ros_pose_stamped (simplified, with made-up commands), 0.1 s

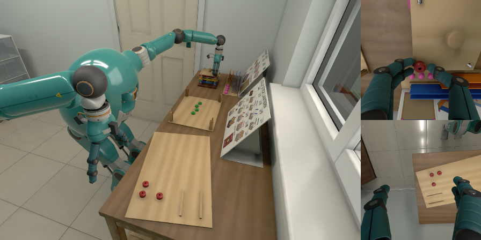R 365 -471 251, 0 0 -100, 0 100 0, 126, tips 0 -75 146, 12 74 147, -12 74 147. L 502 646 124, 1 0 -100, 6 100 0, 28, tips 0 23 145, 12 -22 147, -12 -22 147. Base. Camera 673 -791 666, -24 79 -57, 95 31 3
right_pose: {position: {x: 0.3652, y: -0.4713, z: 0.2509}, orientation: {x: 0.001, y: 1.000, z: 0.000, w: 0.000}}
right_gripper: {position: 0.1261}
right_thumb: {thumb_x: 0.0000, thumb_y: -0.0749, thumb_z: 0.1456}
right_index: {index_x: 0.0115, index_y: 0.0737, index_z: 0.1467}
right_middle: {middle_x: -0.0115, middle_y: 0.0736, middle_z: 0.1467}
left_pose: {position: {x: 0.5020, y: 0.6458, z: 0.1236}, orientation: {x: 0.028, y: 1.000, z: -0.001, w: 0.003}}
left_gripper: {position: 0.0279}
left_thumb: {thumb_x: 0.0000, thumb_y: 0.0227, thumb_z: 0.1454}
left_index: {index_x: 0.0115, index_y: -0.0222, index_z: 0.1468}
left_middle: {middle_x: -0.0115, middle_y: -0.0223, middle_z: 0.1468}
base: {forward: 0.0000, left: 0.0000, turn_left: 0.000}

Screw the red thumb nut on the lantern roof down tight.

right_pose: {position: {x: 0.3653, y: -0.4710, z: 0.2507}, orientation: {x: 0.001, y: 1.000, z: 0.000, w: 0.000}}
left_pose: {position: {x: 0.5021, y: 0.6458, z: 0.1236}, orientation: {x: -0.210, y: 0.978, z: -0.004, w: 0.006}}
left_thumb: {thumb_x: 0.0000, thumb_y: 0.0225, thumb_z: 0.1454}
left_index: {index_x: 0.0115, index_y: -0.0222, index_z: 0.1469}
left_middle: {middle_x: -0.0115, middle_y: -0.0222, middle_z: 0.1469}
